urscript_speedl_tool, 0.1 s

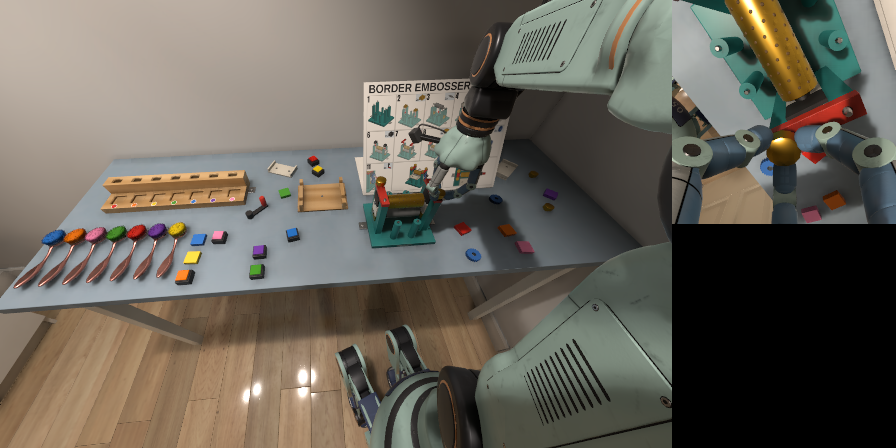R 236 360 362, -1 100 -3, 81 2 58, 19, tips 0 -18 146, 15 9 146, -14 9 146. Base. Camera 507, 0 80 60, 100 0 0

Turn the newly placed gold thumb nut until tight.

speedl(in_tool([0.006, 0.002, 0.009, 0.04, -0.03, 2.00]), a=5)
rq_move(248)
set_thumb([0.000, 0.000, 0.000])
set_index([0.000, 0.000, 0.000])
set_middle([0.000, 0.000, 0.000])
set_base([0.000, 0.000, 0.00])
